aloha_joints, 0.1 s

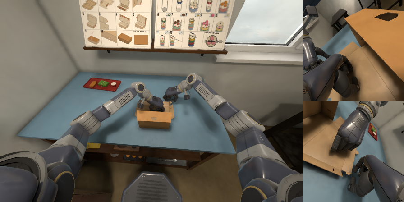R joints 23 68 -70 50 91 -68 -66, 621 -94 17, 9 -3 -100, 16 99 -1, 5, tips 17 33 104, 19 61 105, 6 43 71, -10 40 64, -21 39 58. L joints 19 59 -68 64 84 -70 -57, 527 -3 -3, 0 -2 -100, 0 100 -2, 9, tips 17 -29 106, 18 -64 108, 6 -43 74, -9 -40 65, -21 -39 59. Torso joints 515. Base. Head 4 48. Camera 111 6 574, 67 5 -74, 7 -100 0
[0.330, 1.026, -1.189, 1.114, 1.461, -1.230, -0.991, 0.10, 0.017, -0.029, 0.106, 0.018, -0.064, 0.108, 0.006, -0.043, 0.074, -0.009, -0.040, 0.065, -0.021, -0.039, 0.059, 0.401, 1.192, -1.228, 0.867, 1.584, -1.180, -1.145, 0.05, 0.017, 0.033, 0.104, 0.019, 0.061, 0.105, 0.006, 0.043, 0.071, -0.010, 0.040, 0.064, -0.021, 0.039, 0.058, 0.515, 0.000, 0.000, 0.000, 0.071, 0.836]

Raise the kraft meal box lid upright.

[0.328, 1.018, -1.193, 1.102, 1.458, -1.225, -1.003, 0.11, 0.018, -0.028, 0.108, 0.017, -0.065, 0.109, 0.006, -0.044, 0.073, -0.009, -0.040, 0.065, -0.021, -0.039, 0.059, 0.353, 1.179, -1.173, 0.722, 1.651, -1.221, -1.400, 0.10, 0.017, 0.030, 0.106, 0.018, 0.062, 0.107, 0.006, 0.043, 0.074, -0.010, 0.040, 0.064, -0.021, 0.039, 0.059, 0.514, 0.000, 0.000, 0.000, 0.071, 0.836]
